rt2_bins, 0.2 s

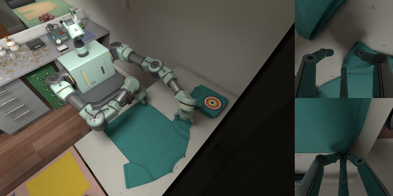R 361 170 35, 0 32 -95, -87 47 16, 0, tips 0 -12 146, 3 3 148, -6 1 149. L 653 256 54, -11 29 -95, 98 -13 -16, 60, tips 0 38 146, 33 -19 146, -33 -19 147. Base. Camera 896 -237 901, -48 39 -78, 69 72 -6

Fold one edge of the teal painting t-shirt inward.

0 128 128 128 128 128 128 164 128 128 128 128 128 128 128 128 128 128 128 126 128 128 128 147 128 128 128 128 128 128 128 128 128 128 128 128
